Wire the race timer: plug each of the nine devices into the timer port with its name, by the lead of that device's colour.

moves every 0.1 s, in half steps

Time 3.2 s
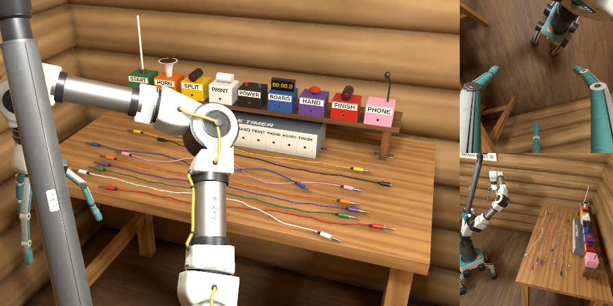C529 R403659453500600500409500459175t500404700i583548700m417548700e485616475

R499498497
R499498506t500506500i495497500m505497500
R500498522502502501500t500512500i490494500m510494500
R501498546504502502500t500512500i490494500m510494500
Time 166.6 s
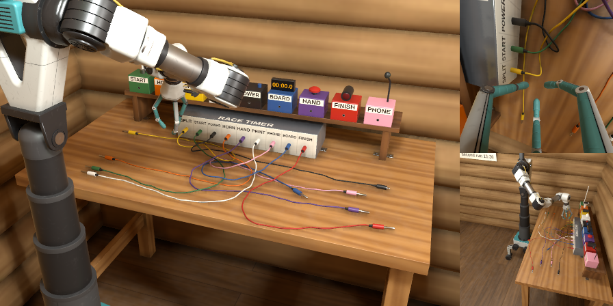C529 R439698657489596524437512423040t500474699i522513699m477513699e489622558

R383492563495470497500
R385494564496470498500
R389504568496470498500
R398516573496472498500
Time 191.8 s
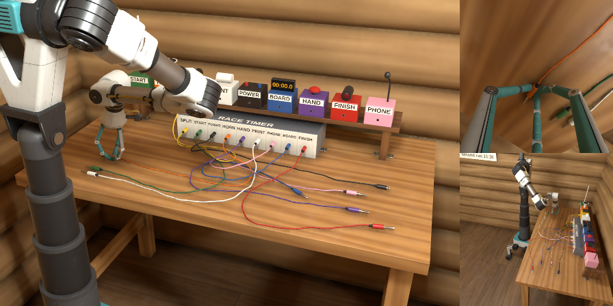C529 R391716633482597513473508404005t500484698i504504695m497504697e474633566

R502504496t500501500i500500501m501500500
R502504496t500499500i501500500m499500500
R502502496t500501500m501500500
R500488496t500501500m500501500
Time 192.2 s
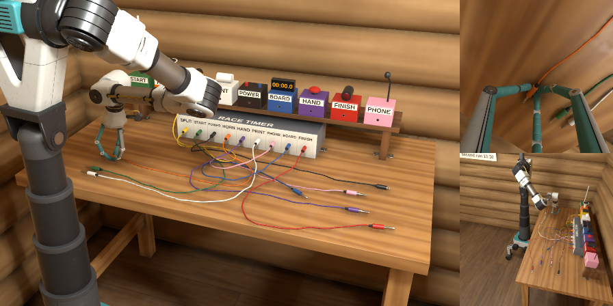C529 R391716632483598513473508404010t500481699i506506696m495504697e474633566

R499472497t500500499i501500500m499501500
R498456499t500493499i509505501m491505500
R497452501t500488500i513506502m485507501
R498466499t500490501i513506503m485507502
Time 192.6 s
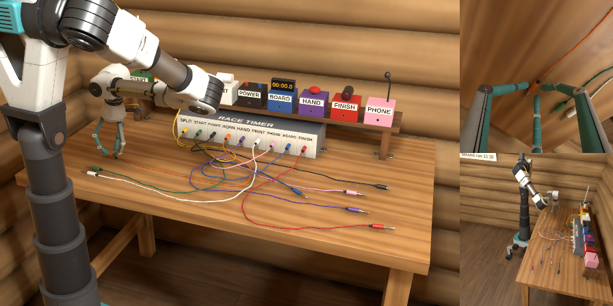C529 R392709632483598513473508404032t500471698i516511697m484511698e475631567

Rt500498501i508503502
Rt500503501
Rt500504501i502501501
Rm499500500
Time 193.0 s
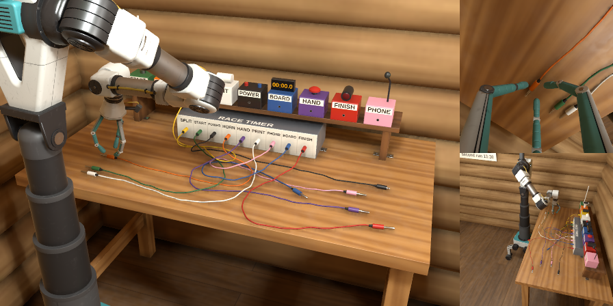C529 R392708632483598513473508404039t500473700i522513699m478513699e476630567

hold
hold
hold
hold
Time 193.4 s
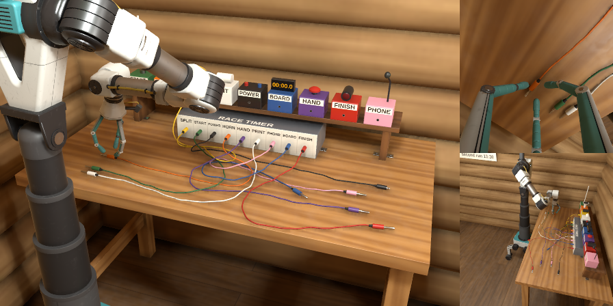C529 R392708632483598513473508404040t500474700i523513700m477513699e476630567

hold
R500508500t500505500i496497500m503498500
R502518501m504498500
R504528502t500505500i496497500m504498500
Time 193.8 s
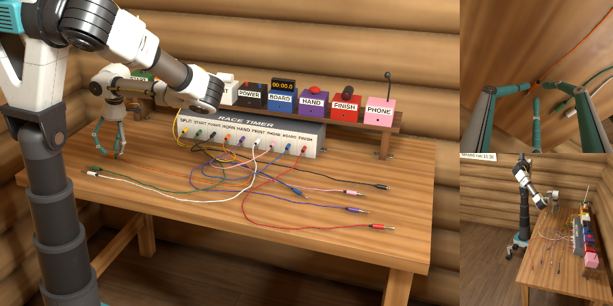C529 R392710632483598513473508404031t500478700i519511699m480511699e476631567

R503530504t500501500i499499500m501500500
R501530503t500509497i489494497m510494497
R499528502501498498500t500501500i499499500m501499500
R498522499t500506499i493496498m506496498
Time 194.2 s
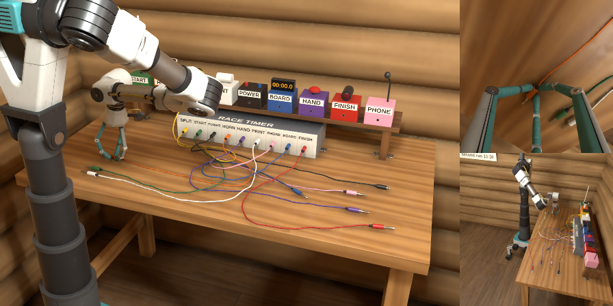C529 R393715633483598513473508404019t500483699i512507697m486508698e475632566

R498516499t500496502i505503502m497502502
Rt500500501i503502503m500500501
R497512501t500498501i507503504m501499502
Rm503498500
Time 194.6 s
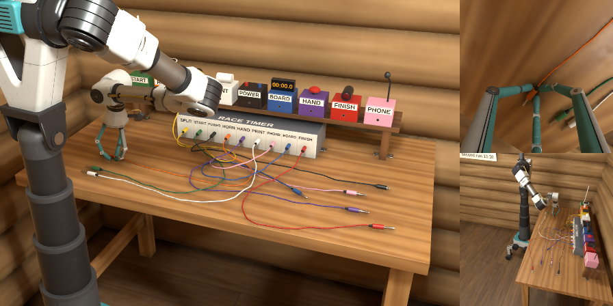C529 R393716633483598513474509404017t500484699i510506696m486508700e474632566

Rm504497500
Rm505497500
hold
Rm505497500
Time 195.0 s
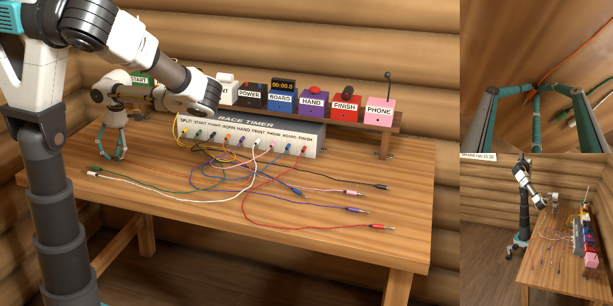C529 R392716633483598513474508404017t500482700i511506696m488507700e474632566

Rm505497500
hold
Rm506496500
hold
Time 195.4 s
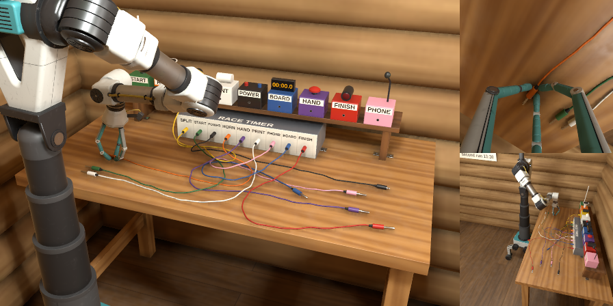C529 R392716633483598513474508404017t500482700i511505697m489507700e474632566

Rm506496499
Rm506496499
Rm506496499
Rt500502499i503503502m503498499
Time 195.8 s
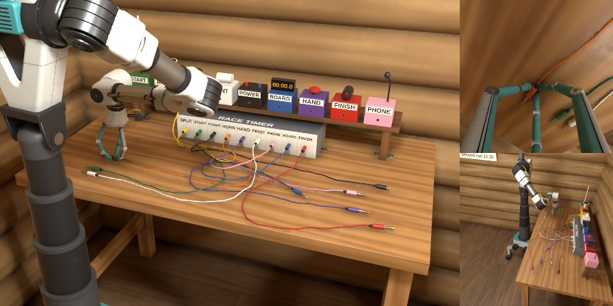C529 R392716633483598513474508404015t500481700i511506697m491505700e474632566

Rt500514495i489494497m517490492
Rt500526490i475486490m531482484
Rt500532486i468481483m541477476
Ri472481484m537477478
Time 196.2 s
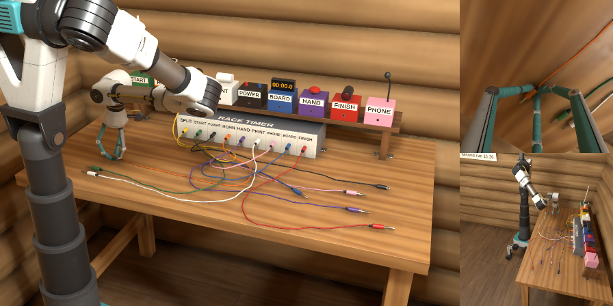C529 R392716634483598513474508404006t500485698i504505695m495505697e474632566

Ri474481484m535477479
hold
Ri475480485m534476480
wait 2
R505496496t500527489i479482487m530478483
R505478496498504499500t500525491i481483489m527479485
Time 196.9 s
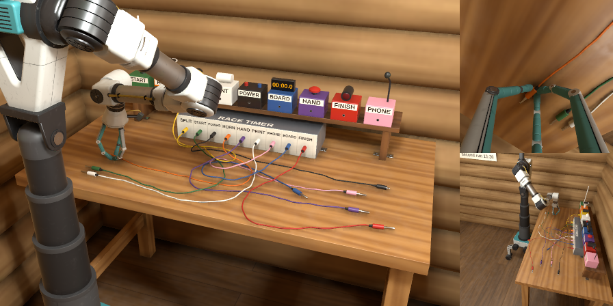C529 R393716633483598513473508404006t500485698i505504695m495505697e474632566

R502454496500514500500t500523492i483484491m525480487
R498432499501524498500t500519494i487487493m520482490
R496420498501532498500t500515495i493491496m513486493
R497416501500538500500m511486494
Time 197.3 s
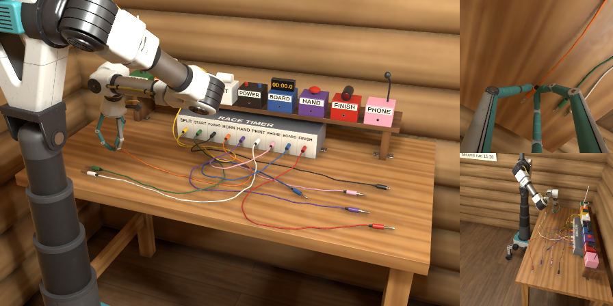C529 R393705633485598516460509409007t500484699i506504696m496504698e476631566

R502416505500542500500
R506418510500544500500i492492496m510486494
R511420517500544500500
R516426526500544500500i493492496
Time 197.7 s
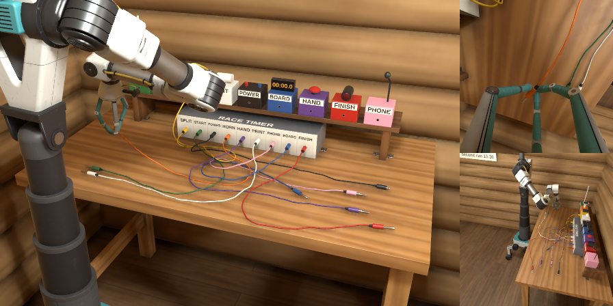C529 R395690636489598519437508423007t500484699i506504696m495504698e476630568

R523434537500544500500m510486494
R530442545501542498500m509486494
R537454554501542498500
R540464557501544498500
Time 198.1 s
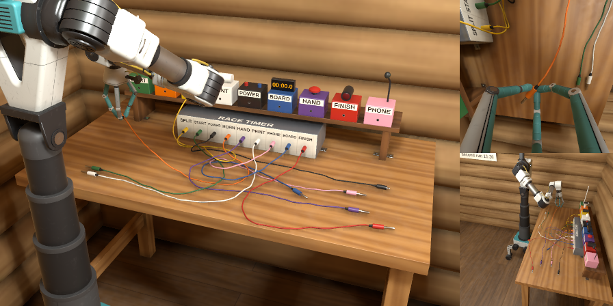C529 R402681644495598522419509442008t500484699i507504696m495504698e475627571

R543472561500544500500
R541478564502544501500
R542486567503544499500i494492497m508485495e484498518
R542492567503544499500e478500520
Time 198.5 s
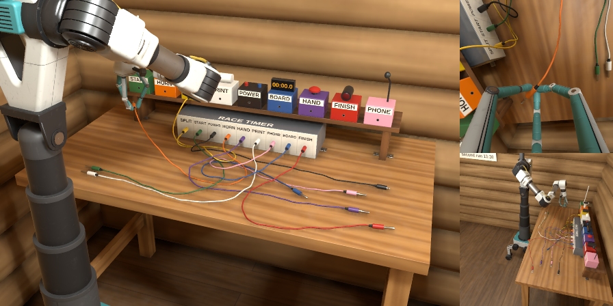C529 R410678656501597523406509466008t500484699i507504696m495504699e472626575

R540496566501542498500
R541498569501542498500
R538500570503542499500
R537502571503544499500
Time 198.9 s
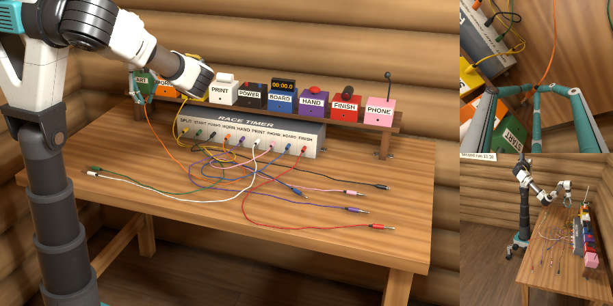C529 R418678668507597522401509492008t500484699i507504696m495504699e467625580

R533506571502542501500
R529506569502538501500
R524508558503526499500
R517506545
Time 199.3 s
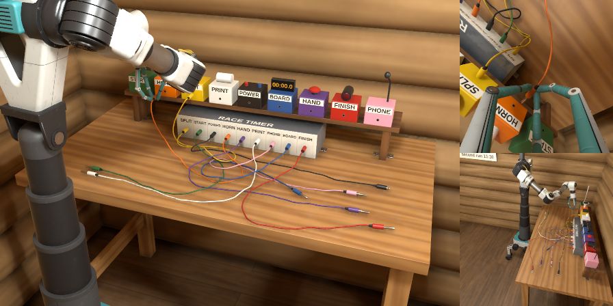C529 R424679680511597520401509513008t500484699i507504696m495504699e461623586

R508504527501506498500
hold
hold
hold
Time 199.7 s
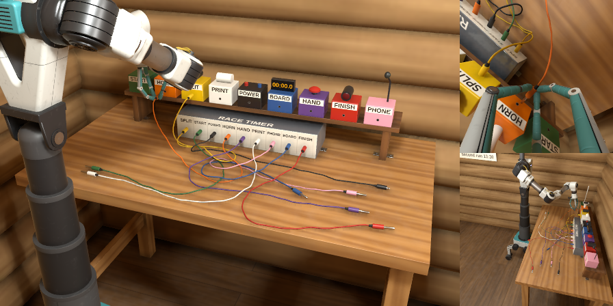C529 R425680682512597520401509514008t500484699i507504696m495504699e460622588

hold
R499496502500506500500
R502496505500512500500
R502496510500512500500
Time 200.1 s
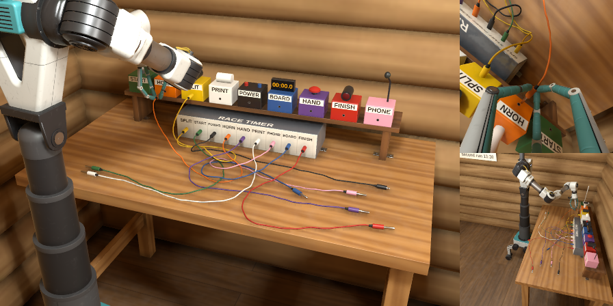C529 R425680683512597520402509518008t500484699i507504696m495504699e459622588

R500496509t500517495i494491496m508485494
R500496509
R503498508
R503498511
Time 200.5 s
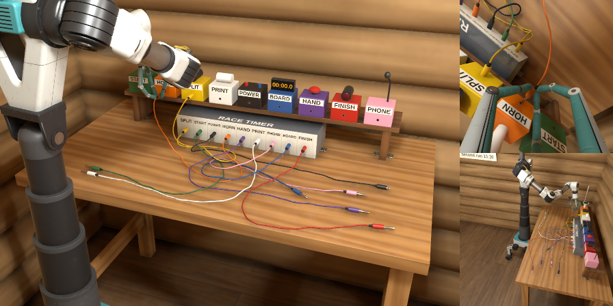C529 R426680685513597519402509520008t500483699i507503696m495504699e458621589

R502498513
hold
hold
R497496501
hold
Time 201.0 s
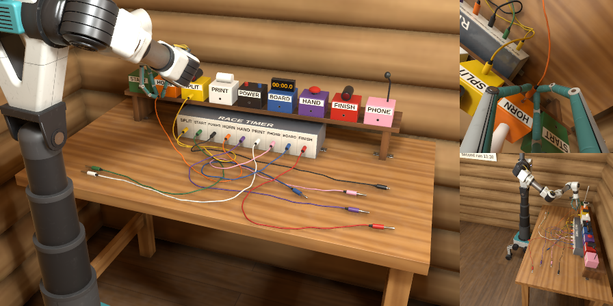C529 R426680686513597519402509520008t500483699i507503696m495504699e457620590

hold
hold
R500498504t500524491i485485491m517479489
R502498510t500531487i477481485m524475483
R501498514t500532486i477481485m525475483
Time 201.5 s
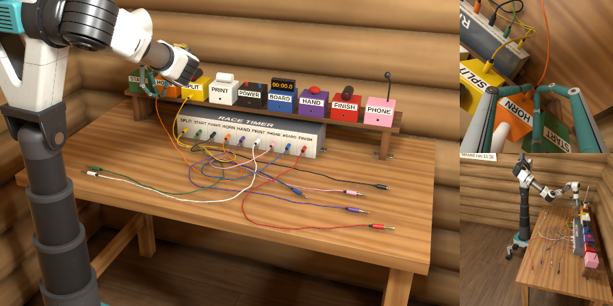C529 R427680687513597519402509520006t500483699i506502695m496503698e457620591

R502498517m524475484
R502498517t500536484i473479482m528472480
R504498518503500499500t500540481i469477479m532470476
R502496517505500498500t500543478i465475475m536467472
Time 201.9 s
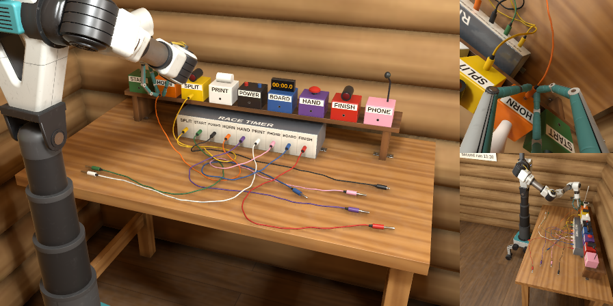C529 R427680689513597519402509520005t500484698i506503695m497503698e455619592

R504496518508500497500t500540481
R505496521511500497500m535467473
R506496523511500497500i465475476m534467473
R507496522509500496500
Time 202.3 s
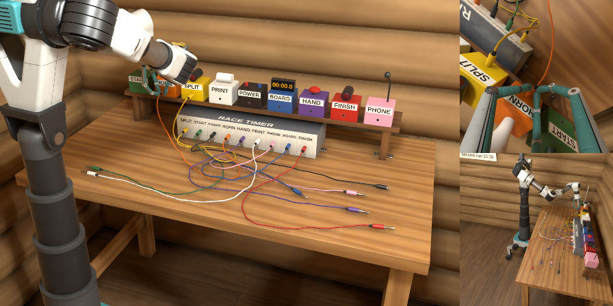C529 R428680692514596524403509521005t500484698i506502695m497503697e456619592

R505496521
R505496521505500498500t500541481i461479476m542474469
hold
hold
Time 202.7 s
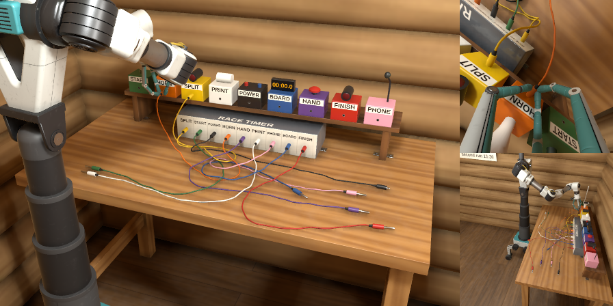C529 R429680692515596525403510522006t500485698i507504695m500504697e455619592

hold
hold
R501496512505496498500
R499496502506492497500
R497498494514488494500
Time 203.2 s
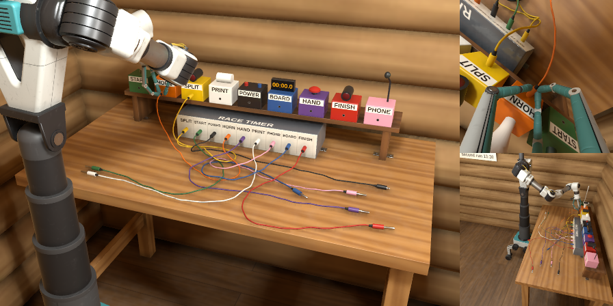C529 R429680692515595526403510521006t500485698i506504695m499505697e456620591

R494498486522486493500t500530487i470482483m532478479
R494498486519488494500t500510497i490493496m512492495
Rt500499500i501500501m501500500
Rt500499500i503500500m500501499
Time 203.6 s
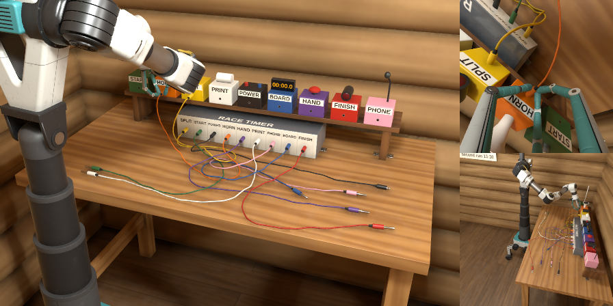C529 R428680691516592536402511516007t500483698i505504695m497505699e461623586

Rt500499500i503501500
Rt500499500i503501500m500500499
Rt500495500i507503501m495502500
R496498498t500493500i510505503m486505501
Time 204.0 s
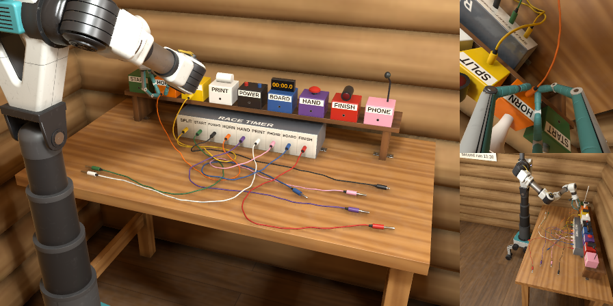C529 R428680691516592537402511515014t500480699i510506696m495507698e462624585

Rt500495500m486505501
Rt500499500i505503502m490503501
Rt500502501i502501501m496501501
hold
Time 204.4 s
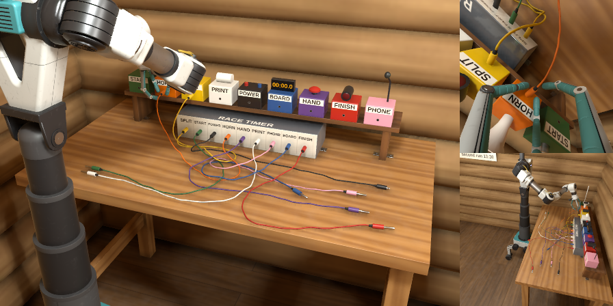C529 R428680691516592537402511515033t500476699i519511699m481511699e462624585

Ri501501501
hold
hold
R493486487t500497500i503502500m497502500
R488474476501498498500
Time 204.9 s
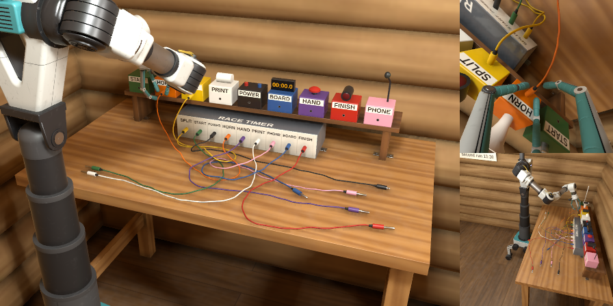C529 R428679690516592537402511515037t500475700i521513700m479513700e462624585

R481462458499490497500m497501500
R475458444496480498500i501500500
R467462429495470497500
R463472420495462497500
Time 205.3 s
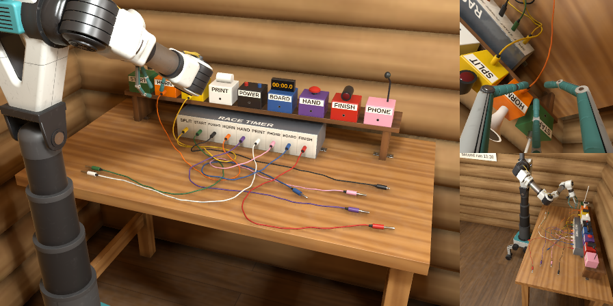C529 R423672680513592537401513502040t500474700i523513699m477513700e467624582

R457488414494458499500
R458500412492456498500
R457510414492456498500
R456516416493456496500
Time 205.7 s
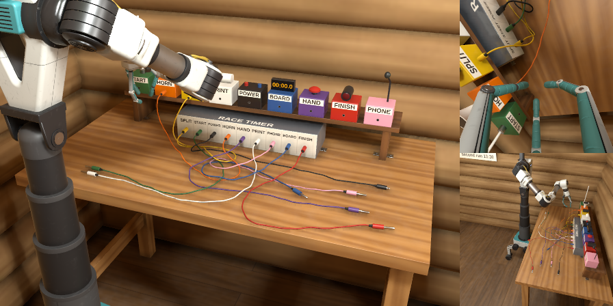C529 R415672665504593536404514475040t500474700i523513699m477513700e473625575

R455524418495456497500
R457530419493456496500
R458534421492456498500
R459536424492456498500
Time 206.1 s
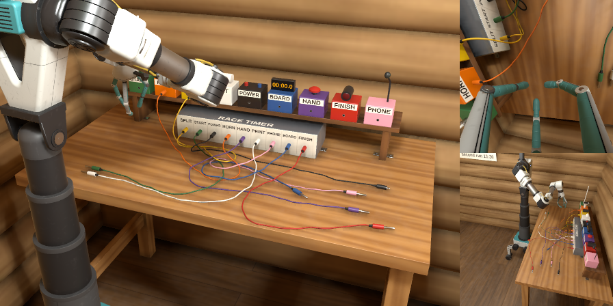C529 R408678650496594533415514450040t500474700i523513699m477513700e478626569

R459540424492456498500
R458542426494454499500
R458542426495456497500
R458542426495456497500
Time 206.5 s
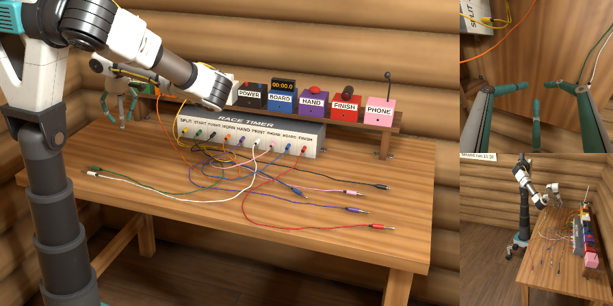C529 R400686637490596528432513428040t500474700i523513699m477513700e480628564

R458542426493456496500
R459544427492456498500
R460550429492456498500
R461554432494456499500
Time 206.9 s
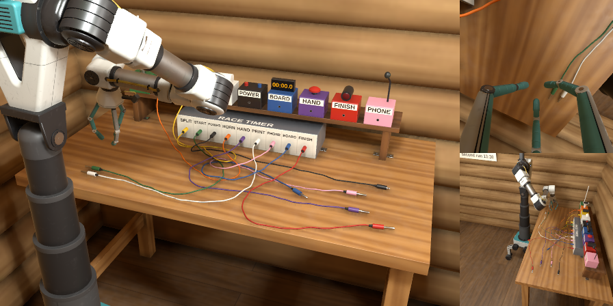C529 R393694624485597520454511412040t500474700i523513699m477513700e481629562

R463558438495456497500
R468560445495458497500
R475558457495468497500
R481550467496478498500
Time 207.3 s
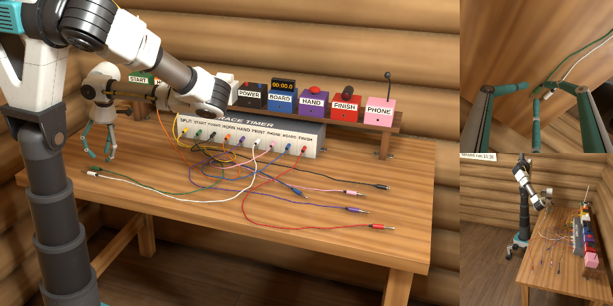C529 R388705614482598513475508403040t500474700i523513699m477513700e480631560

R488532480498488499500
hold
hold
hold
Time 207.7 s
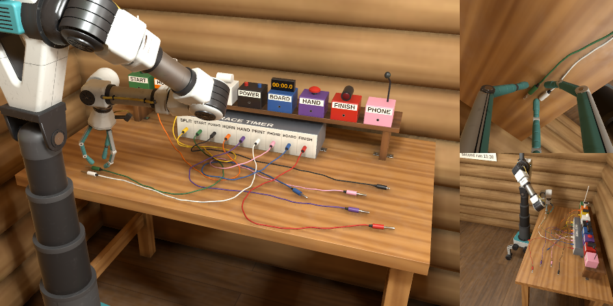C529 R387708612482598512479508403040t500474700i523513699m477513700e479632560

R493508501500502500500t500503500i498499500m503499500
R490518502t500505500i496498500m505498500
R486528501500504500500t500505500i496498500m505498500
R485532503500504500500t500504500i496498500m504498500
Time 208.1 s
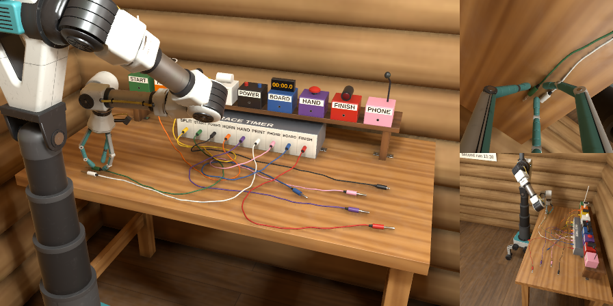C529 R385712613482598512478508403030t500479700i519511699m482511700e478634560

R486530504500504500500t500508498i490494497m510494497
R490528502t500501500i499499500m501499500
R494524499i501501501
R496518498
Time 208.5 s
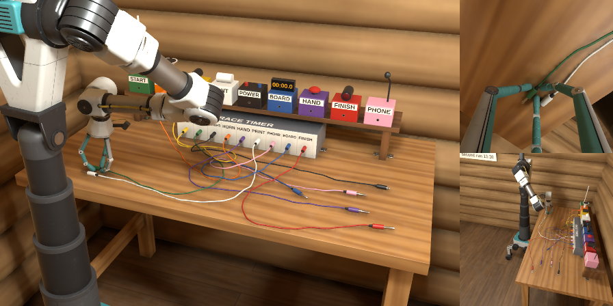C529 R384716613482598512476508403022t500481699i512507697m484509699e476636560

R498516499t500502500i502501502m502499500
Rt500505500i501501503m504497500
Ri502501504
Rt500505500m504498500
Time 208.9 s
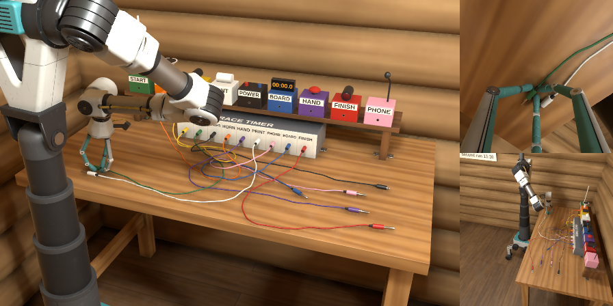C529 R385716613483598513476508403015t500484699i509507696m487507699e476636560

Rt500499500i502500503m504498500
Rm500499500
R495514497m499500500
Rt500507498i500499501m508496497
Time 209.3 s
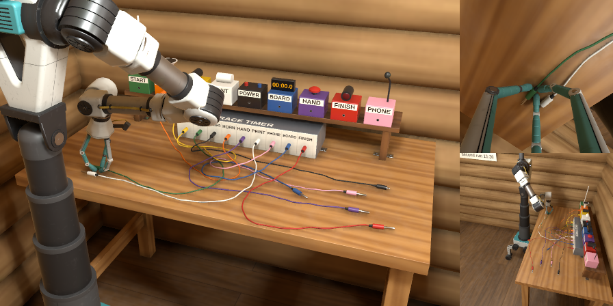C529 R384716613482598513476508403013t500483699i507505696m489506699e476636559

Rt500519494i485491494m523487490
Rt500530488i472483485m536479481
Rt500532486i470481482m533478480
Rt500531487m530477482
